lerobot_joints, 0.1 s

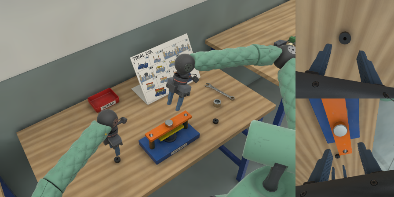R joints 109 34 -86 114 120 -78 -23, 607 39 249, -13 33 -93, -97 -24 5, 48. L joints 103 70 -95 124 -83 93 -25, 615 354 97, 0 0 -100, -98 -17 0, 48. Torso joints 498. Base. Camera -199 480 1147, 68 -27 -68, -42 -91 -7
{"right_j1.pos": 108.7, "right_j2.pos": 34.2, "right_j3.pos": -86.2, "right_j4.pos": 113.7, "right_j5.pos": 120.0, "right_j6.pos": -78.3, "right_j7.pos": -22.7, "right_grip.pos": 43, "left_j1.pos": 103.2, "left_j2.pos": 69.7, "left_j3.pos": -94.9, "left_j4.pos": 124.4, "left_j5.pos": -82.5, "left_j6.pos": 93.5, "left_j7.pos": -25.3, "left_grip.pos": 43, "t1.pos": 497.6, "forward.pos": 0.0, "left.pos": 0.0, "turn_left.pos": 0.0}

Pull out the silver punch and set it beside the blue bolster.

{"right_j1.pos": 111.9, "right_j2.pos": 32.2, "right_j3.pos": -89.4, "right_j4.pos": 113.4, "right_j5.pos": 120.4, "right_j6.pos": -78.3, "right_j7.pos": -22.0, "right_grip.pos": 43, "left_j1.pos": 103.1, "left_j2.pos": 69.7, "left_j3.pos": -94.9, "left_j4.pos": 124.4, "left_j5.pos": -82.6, "left_j6.pos": 93.4, "left_j7.pos": -25.2, "left_grip.pos": 43, "t1.pos": 498.7, "forward.pos": 0.0, "left.pos": 0.0, "turn_left.pos": 0.0}
